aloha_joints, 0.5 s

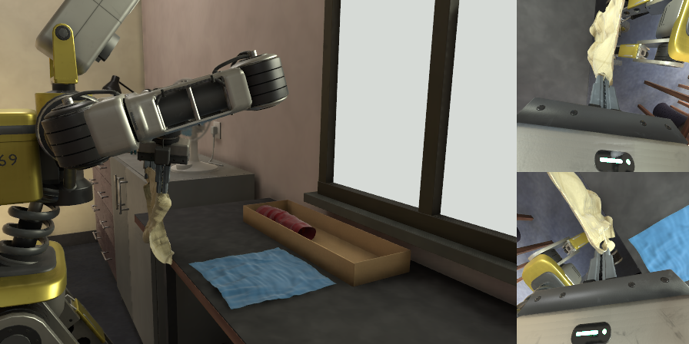R joints 107 15 -93 128 -81 67 45, 239 45 194, -2 25 -97, 93 -35 -11, 2. L joints 87 83 -77 139 -67 88 -36, 250 230 191, -14 -28 -95, -99 7 12, 2. Torso joints 376. Base. Camera -2 -935 414, 44 88 -18, 89 -45 1
[1.524, 1.456, -1.343, 2.434, -1.163, 1.527, -0.623, 0.02, 1.865, 0.264, -1.617, 2.238, -1.409, 1.176, 0.777, 0.02, 0.376, 0.000, 0.000, 0.000]

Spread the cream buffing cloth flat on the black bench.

[1.233, 1.388, -1.563, 2.264, -1.539, 1.227, -0.793, 0.01, 1.631, 0.181, -1.926, 2.082, -1.781, 0.998, 0.750, 0.05, 0.377, 0.000, 0.000, 0.000]
